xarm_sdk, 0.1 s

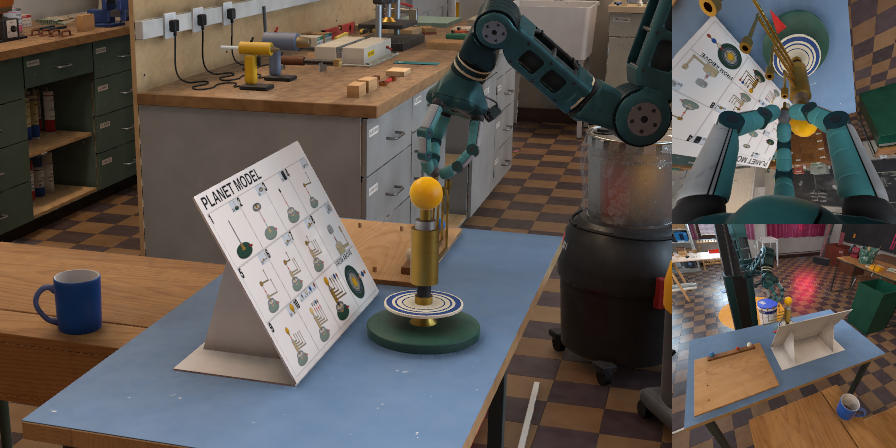R 461 105 258, 23 36 -91, -47 86 22, 13, tips 0 -14 152, 13 8 152, -13 8 152. Base. Camera 174 1817 647, 24 -93 -27, -97 -25 0
arm.set_servo_cartesian([460.9, 105.0, 258.4, 166.3, 21.2, -156.5])
arm.set_gripper_position(77)
arm.move_thumb(0.0, -14.2, 152.4)
arm.move_index(13.5, 7.8, 152.0)
arm.move_middle(-13.3, 7.7, 152.2)
base.move(0.0, 0.0, 0.0)

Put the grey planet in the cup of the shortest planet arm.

arm.set_servo_cartesian([460.9, 104.7, 257.2, 166.1, 21.3, -156.6])
arm.set_gripper_position(0)
arm.move_thumb(0.0, -9.9, 150.4)
arm.move_index(8.1, 3.8, 149.2)
arm.move_middle(-7.9, 4.2, 149.4)
